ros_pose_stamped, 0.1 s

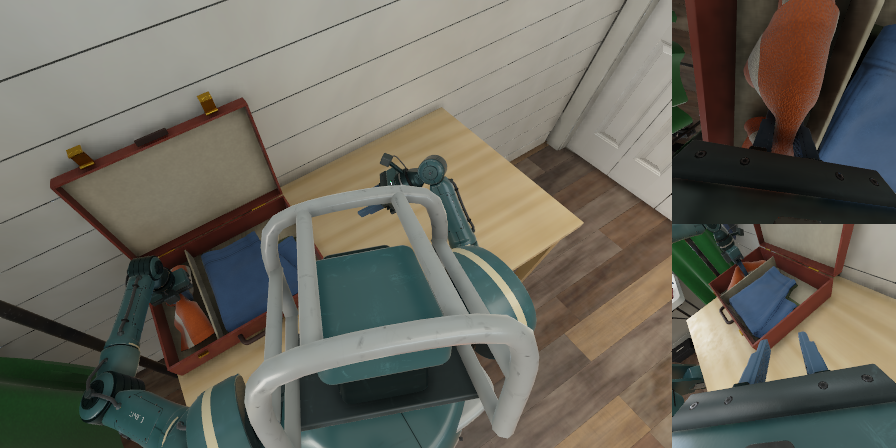R 439 -221 238, 36 73 -58, 87 -49 -8, 40. L 539 341 65, 1 0 -100, 1 -100 0, 23. Base. Camera -42 47 1006, 51 -19 -84, -48 -87 -9
right_pose: {position: {x: 0.4391, y: -0.2207, z: 0.2378}, orientation: {x: -0.776, y: -0.431, z: -0.377, w: 0.263}}
right_gripper: {position: 0.0403}
left_pose: {position: {x: 0.5388, y: 0.3408, z: 0.0652}, orientation: {x: -1.000, y: -0.003, z: -0.003, w: 0.001}}
left_gripper: {position: 0.0229}
base: {forward: 0.0000, left: 0.0000, turn_left: 0.000}

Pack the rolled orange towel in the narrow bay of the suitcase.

left_pose: {position: {x: 0.5387, y: 0.3451, z: 0.0558}, orientation: {x: -1.000, y: -0.005, z: -0.003, w: 0.001}}
left_gripper: {position: 0.0213}
base: {forward: 0.0000, left: -0.0001, turn_left: 0.000}
